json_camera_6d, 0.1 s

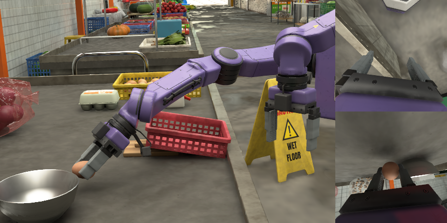R -202 138 1133, -66 74 -13, 40 21 -89, 42. L 281 66 1077, 4 97 24, 69 15 -71, 94. Camera 1155, -4 -97 -24
{"right": {"position": [-0.202, 0.138, 1.133], "rotation": [0.629, 0.644, 0.436, 0.405, 0.207, -0.891], "gripper": 0.042}, "left": {"position": [0.281, 0.066, 1.077], "rotation": [0.725, -0.197, 0.660, 0.688, 0.150, -0.710], "gripper": 0.094}}

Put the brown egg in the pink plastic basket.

{"right": {"position": [-0.187, 0.101, 1.137], "rotation": [0.649, 0.613, 0.450, 0.420, 0.204, -0.884], "gripper": 0.039}, "left": {"position": [0.281, 0.065, 1.078], "rotation": [0.725, -0.196, 0.660, 0.687, 0.150, -0.711], "gripper": 0.094}}
